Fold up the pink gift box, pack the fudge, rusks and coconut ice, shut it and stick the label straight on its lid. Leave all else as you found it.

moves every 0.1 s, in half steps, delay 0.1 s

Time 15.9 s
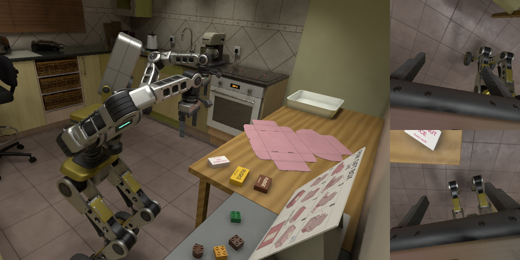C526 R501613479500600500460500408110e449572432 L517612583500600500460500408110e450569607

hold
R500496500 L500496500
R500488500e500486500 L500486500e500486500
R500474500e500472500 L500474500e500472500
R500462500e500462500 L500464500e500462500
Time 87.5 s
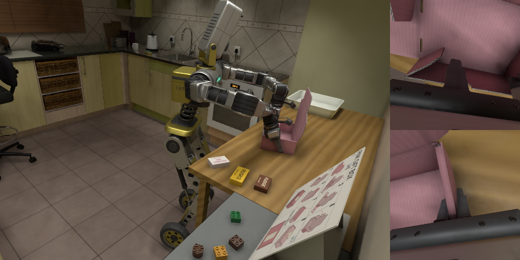C526 R618649513547587485469500405009e553575467 L616635553500600500469500405000e613588625

L559456575480500507500
L558482599472500510500
L556496608465500511500
L553504608462500512500
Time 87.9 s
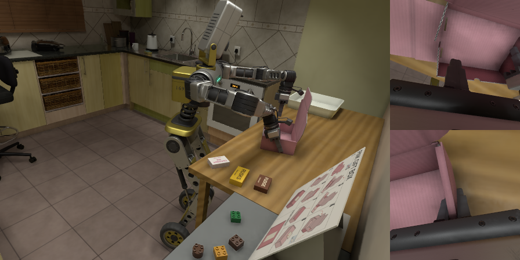C526 R618649513547587485469500405009e553575467 L628623568496599487469486406000e612585643

L549510610462500512500
L545518611464500513500
L540522613462500514500
L538524613461500513500e445514572
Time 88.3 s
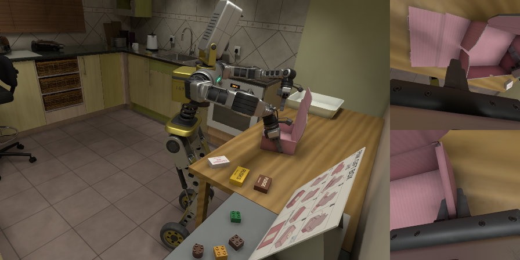C526 R618649513547587485469500405009e553575467 L639625592487590460472457414000e602592669

L533522606464500510500e458508551
L521514566479500505500
L508506521
hold
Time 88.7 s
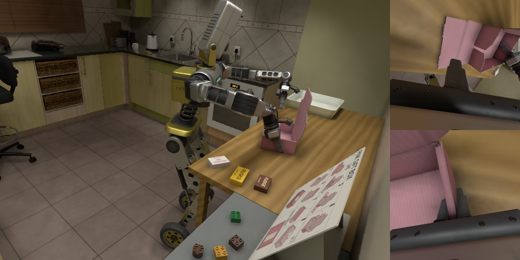C526 R618649513547587485469500405009e553575467 L645629613480576439477436427000e593594680

hold
hold
hold
hold
L500500497
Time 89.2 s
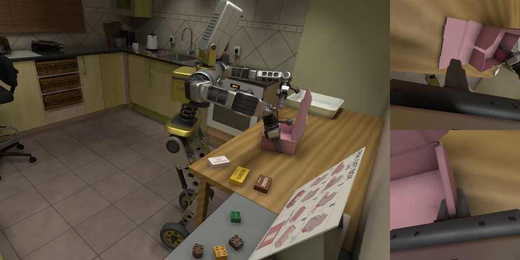C526 R618649513547587485469500405009e553575467 L646629613480577439476436427000e593594680

hold
hold
hold
R501500499508500494500 L504526501496500502500
R500500497518500492500 L506554503492500503500
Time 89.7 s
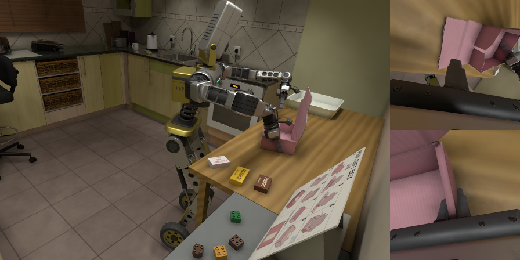C526 R618649513547587485469500405009e553575467 L645629612480577439476436427000e593594680

R500500497521500492500 L503568497492500503500
R500498497518500492500 L497566486492500503500
R501498499511500494500 L487550461493500502500
L480530439496500502500
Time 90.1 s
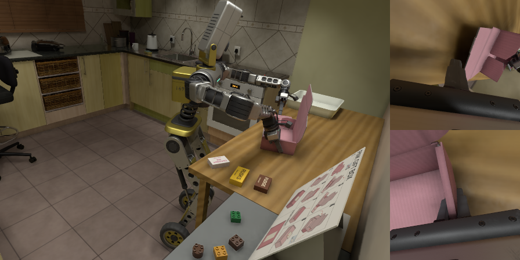C526 R618649512551586496469514406009e546578462 L646642611478572434478431431000e592600678

L477512430
L477498430
L479484434496500502500e509502487
Re503494503 L482478440490500502500e509498490
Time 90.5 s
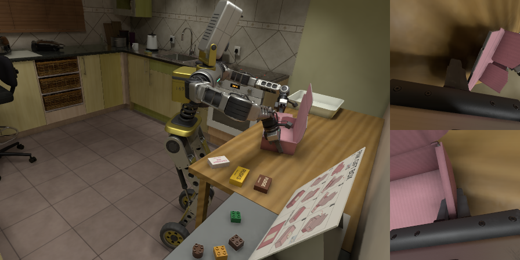C526 R618649512552586498469516406009e546578461 L641646597478571433478430432000e594604675

R500502500492500503500 L485480454489500503500
R502502504482500505500 L487484467489500503500
R503502506480500504500 L490488475487500505500
R503502506483500504500 L493486480486500503536
